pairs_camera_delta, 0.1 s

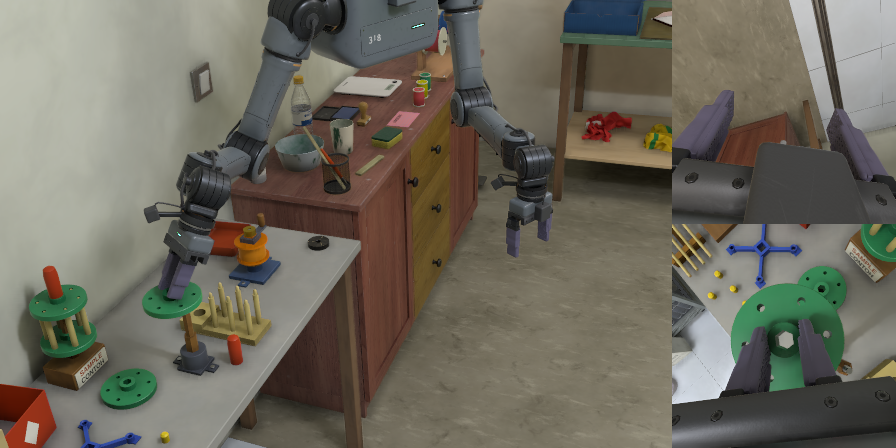R -315 123 1541, -37 92 15, -58 -35 74, 30. L 449 44 1879, 7 87 49, -79 35 -50, 94. Base. Camera 1092, -7 -87 -49

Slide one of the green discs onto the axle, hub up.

R: position x=+1 y=-29 z=+39 rotation rx=+0.3 ry=-1.9 rz=-0.7 grip=-30 | L: position x=+0 y=-1 z=+1 | base forward=+0 left=+0 turn_left=+0.0
